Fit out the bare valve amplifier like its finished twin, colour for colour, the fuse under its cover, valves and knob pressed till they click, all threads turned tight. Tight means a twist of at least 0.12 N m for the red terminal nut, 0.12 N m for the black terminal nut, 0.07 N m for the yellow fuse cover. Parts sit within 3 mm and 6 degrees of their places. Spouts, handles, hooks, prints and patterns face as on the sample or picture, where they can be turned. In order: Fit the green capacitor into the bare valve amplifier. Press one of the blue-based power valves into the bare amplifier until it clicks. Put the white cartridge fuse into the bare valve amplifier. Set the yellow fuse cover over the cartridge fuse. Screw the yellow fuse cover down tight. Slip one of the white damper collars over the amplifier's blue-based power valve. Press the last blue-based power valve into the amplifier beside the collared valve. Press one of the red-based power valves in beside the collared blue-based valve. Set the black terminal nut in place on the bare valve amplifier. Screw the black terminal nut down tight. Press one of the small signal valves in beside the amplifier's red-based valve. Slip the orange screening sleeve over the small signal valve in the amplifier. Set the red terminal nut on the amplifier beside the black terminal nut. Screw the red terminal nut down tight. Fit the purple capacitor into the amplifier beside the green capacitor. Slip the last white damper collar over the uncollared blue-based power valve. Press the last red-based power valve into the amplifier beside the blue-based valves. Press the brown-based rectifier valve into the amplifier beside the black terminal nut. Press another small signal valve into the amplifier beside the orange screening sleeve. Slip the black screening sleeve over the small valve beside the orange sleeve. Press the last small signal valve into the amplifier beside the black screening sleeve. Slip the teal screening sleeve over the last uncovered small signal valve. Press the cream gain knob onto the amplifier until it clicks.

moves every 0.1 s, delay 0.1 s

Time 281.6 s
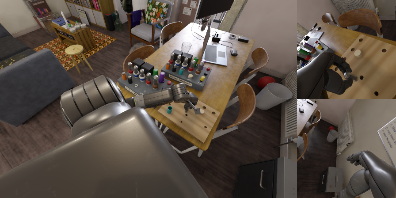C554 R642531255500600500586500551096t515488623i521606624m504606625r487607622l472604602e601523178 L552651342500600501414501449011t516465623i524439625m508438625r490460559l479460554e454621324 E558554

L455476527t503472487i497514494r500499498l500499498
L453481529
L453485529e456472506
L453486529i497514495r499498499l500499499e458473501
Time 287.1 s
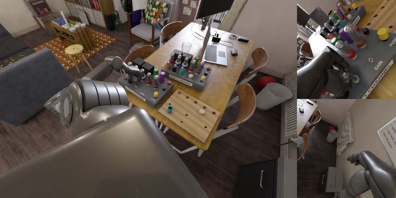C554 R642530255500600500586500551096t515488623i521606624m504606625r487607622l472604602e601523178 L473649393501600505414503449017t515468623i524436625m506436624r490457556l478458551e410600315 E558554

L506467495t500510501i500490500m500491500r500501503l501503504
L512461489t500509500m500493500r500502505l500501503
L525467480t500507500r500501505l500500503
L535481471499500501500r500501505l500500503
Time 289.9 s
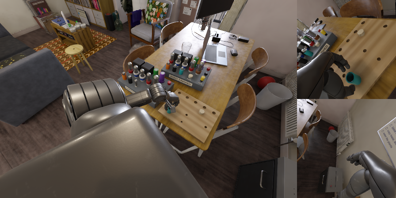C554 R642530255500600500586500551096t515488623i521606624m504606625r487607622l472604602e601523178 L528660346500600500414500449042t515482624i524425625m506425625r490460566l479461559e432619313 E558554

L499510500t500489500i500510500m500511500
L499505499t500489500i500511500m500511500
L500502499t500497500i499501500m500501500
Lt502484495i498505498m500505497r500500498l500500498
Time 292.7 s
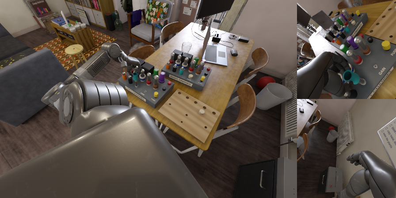C554 R642530254500600500586500551096t515488623i521606624m504606625r487607622l472604602e601523177 L473634394500600500414500449023t514472624i524433625m506435625r490457556l478458551e409595319 E558554

hold
hold
L500502499500500499500
L500504500500500498500
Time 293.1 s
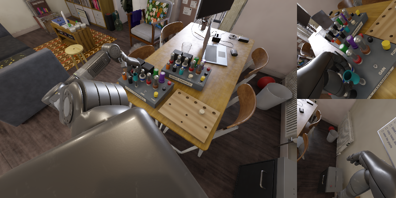C554 R642531255500600500586500551096t515488623i521606624m504606625r487607622l472604602e601523177 L473635394500600500414500449023t515472624i524433625m506435625r490457556l478458551e409595320 E558554

L500506500
L501506500
L501511499
L501516499
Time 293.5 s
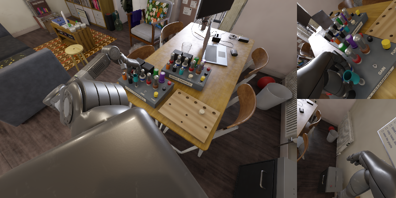C554 R642530255500600500586500551096t515488623i521606624m504606625r487607622l472604602e601523177 L473638394502600500414502449023t515472624i524433625m506435625r490457556l478458551e410597319 E558554

L500519499
L500519500
L500519499
L501518499
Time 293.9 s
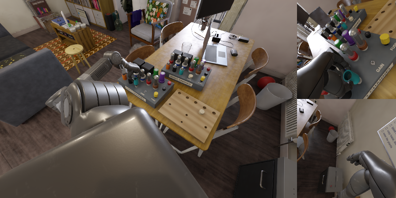C554 R642531255500600500586500551096t515488623i521606624m504606625r487607622l472604602e601523177 L473646394502600500414502449023t515472624i524433625m506435625r490457556l478458551e411599318 E558554

L501514499
L501509499
L500506499
L499507498
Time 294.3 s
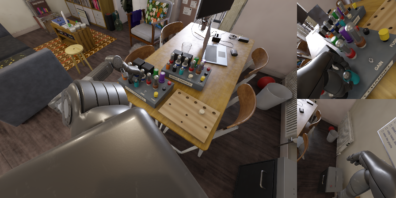C554 R642531255500600500586500551096t515488623i521606624m504606625r487607622l472604602e601523178 L473651394502600500414502449023t515472624i524433625m506435625r490457556l478458551e412601317 E558554

L499508498
L499509498
L499507499
Lt503475491i498514495
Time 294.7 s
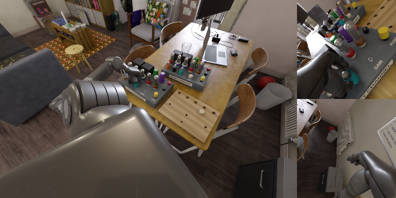C554 R642531255500600500586500551096t515488623i521606624m504606625r487607622l472604602e601523178 L473652395503600501414503449023t515472624i524433625m506435624r490457556l478458551e413602317 E558554

hold
Lt503473490i498515495m499511496
Lt503472490i497516495m499512496
L500505498t502485496i498508498m500506498
L500502499500500500500t500501500i500501500m501500500
L500500500t500501500i500499500m501499500
Lt500501500i500499500m501499500
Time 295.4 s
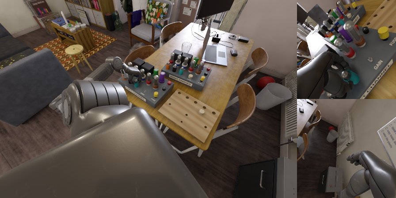C554 R642531255500600500586500551096t515488623i521606624m504606625r487607622l472604602e601523178 L473652394503600501414503449024t515473624i524433625m506434624r490457556l478458551e413602317 E558554

L500499499t500501500i500498500m500498500
Lt500502500i500497500m500497500
L501491499t500507500i500493500m500493500r500500503l500501503
L501481499i500495500r500501503
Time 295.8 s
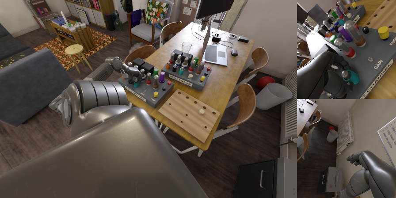C554 R642530255500600500586500551096t515488623i521606624m504606625r487607622l472604602e601523177 L473653394503600500414502449029t514475624i524430625m506432624r490457556l478458551e413602316 E558554

L502466499i500496500m500495500r500502507l501502506
L503453498i500499501m500498501r500501504
L511447495500501500500t501501501r500500504l500500503
L523449490i499500500r500500502l500500502
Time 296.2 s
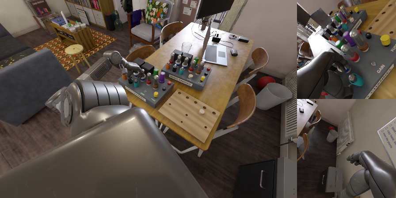C554 R642530255500600500586500551096t515488623i521606624m504606625r487607622l472604602e601523177 L473641394503600501414503449041t514481624i524424625m506425625r490459562l479461557e410598318 E558554

L536460483500502500500r500500502
L547477479500502501500r500500502e504490518
L552495476500502501500l501500501
L554506476500503500500r500501501
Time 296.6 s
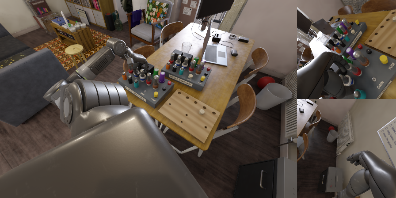C554 R642530255500600500586500551096t515488623i521606624m504606625r487607622l472604602e601523178 L486625388502600501413502451042t515482625i523424625m506425625r490459565l478461559e411594323 E558554

L554511476r500501501
L554514476499502500500
L554515475500503500500
L553515476500503500500
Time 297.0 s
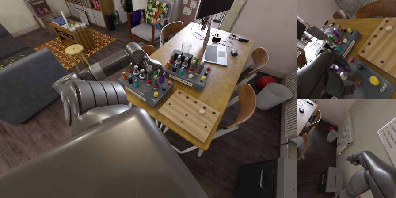C554 R642530255500600500586500551096t515488623i521606624m504606625r487607622l472604602e601523178 L508629378501600500411501453042t515482625i523424625m506425625r490460566l479461559e417592332 E558554

L553515475500502500500
L553516476500502500500e541522512
L554516476500503499500
L554516475500503499500
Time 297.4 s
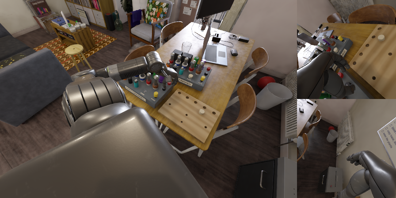C554 R642530255500600500586500551096t515488623i521606624m504606625r487607622l472604602e601523178 L528636368500600500410500457042t515482625i523424625m506425625r490460566l479461559e430596340 E558554

L553515475500502500500
L554515475500502500500
L554515475500503500500
L552516476
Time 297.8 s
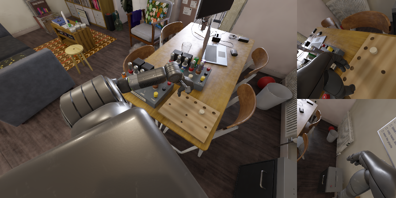C554 R642531255500600500586500551096t515488623i521606624m504606625r487607622l472604602e601523177 L550643358500600500408500460042t515482625i523424625m506425625r490460566l479461559e451609339 E558554

L550519476500502500500
L548522477500502500500
L542526479501503499500
L533529484501502499500
